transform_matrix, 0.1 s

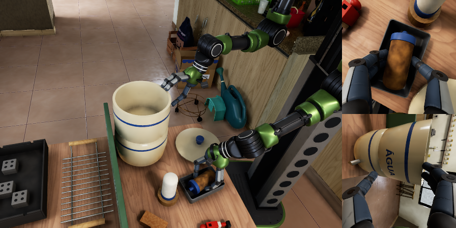R 547 58 245, 73 50 -46, 37 26 89, 96, tips 0 -57 146, 12 57 146, -12 57 146. L 419 301 37, 34 30 -89, 65 -76 0, 46, tips 0 32 146, 12 -30 146, -12 -31 147. Base. Camera 640 788 806, -11 -74 -67, -99 5 10
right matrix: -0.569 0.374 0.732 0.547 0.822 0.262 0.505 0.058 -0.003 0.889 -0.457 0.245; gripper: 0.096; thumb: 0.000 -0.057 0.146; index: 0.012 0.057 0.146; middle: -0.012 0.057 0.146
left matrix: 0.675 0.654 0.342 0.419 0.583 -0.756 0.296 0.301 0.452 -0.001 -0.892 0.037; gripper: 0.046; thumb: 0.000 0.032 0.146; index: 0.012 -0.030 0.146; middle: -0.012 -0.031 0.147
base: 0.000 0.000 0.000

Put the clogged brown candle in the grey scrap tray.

right matrix: -0.570 0.409 0.713 0.543 0.822 0.285 0.493 0.056 -0.001 0.867 -0.499 0.231; gripper: 0.081; thumb: 0.000 -0.057 0.145; index: 0.012 0.029 0.146; middle: -0.012 0.028 0.146
left matrix: 0.676 0.654 0.340 0.419 0.584 -0.756 0.294 0.301 0.450 0.000 -0.893 0.041; gripper: 0.048; thumb: 0.000 0.034 0.146; index: 0.012 -0.032 0.146; middle: -0.012 -0.033 0.147
